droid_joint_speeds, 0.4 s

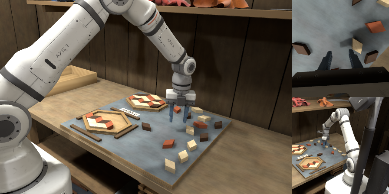R joints 16 41 92 0 47 -50, 625 -165 77, 0 0 -100, 55 -84 0, 44. Torso joints 533. Base. Camera -115 -536 495, 75 55 -37, 60 -80 4

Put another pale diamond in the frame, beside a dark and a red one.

[0.11, 0.23, -0.37, 0.02, 0.13, 0.06, 0.60, 0.000, 0.000, 0.000, 0.000]
